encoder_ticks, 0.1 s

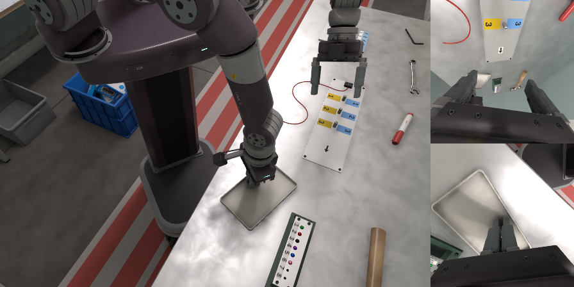R joints -38 54 32 72 0 21 -47, 394 76 19, 1 1 -100, -100 9 0, 7. L joints 59 8 63 101 -97 -39 -20, 318 348 152, 56 -29 -78, 77 54 35, 94. Torso joints 788. Camera 674 -161 691, -52 25 -82, 44 90 -1
1612,2664,2408,2871,2052,2290,1514,7,2721,2137,2760,3195,941,1601,1819,94,788

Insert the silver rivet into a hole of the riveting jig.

1616,2629,2411,2892,2024,2286,1490,0,2721,2137,2760,3196,941,1601,1819,94,788
